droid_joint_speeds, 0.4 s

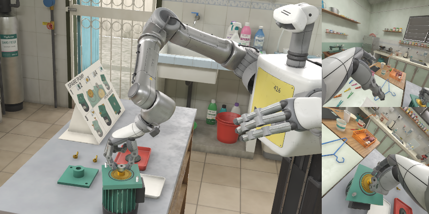R joints 112 28 -109 90 -103 68 -71, 630 10 179, 0 -1 -100, 93 -36 0, 27, tips 15 29 134, 26 72 136, 7 72 136, -11 44 71. L joints 13 63 56 122 -96 90 -125, 434 415 489, 53 -58 -62, -84 -43 -32, 104, tips 9 10 133, 25 -112 135, 7 -113 135, -11 -113 131. Torso joints 735. Base. Camera 856 1054 818, -29 -88 -38, -96 29 6

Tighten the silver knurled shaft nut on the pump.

[-0.18, 0.45, 0.03, 0.18, -0.08, -1.13, -1.77, 0.74, 0.000, 0.000, 0.000, 0.000, 0.000, 0.000, 0.000, 0.000, 0.000, 0.000, 0.000, 0.000, 0.00, -0.01, 0.00, 0.00, 0.00, 0.00, -0.01, 0.00, 0.000, 0.000, 0.000, 0.000, 0.000, 0.000, 0.000, 0.000, 0.000, 0.000, 0.000, 0.000, 0.001, 0.000, 0.000, 0.000]
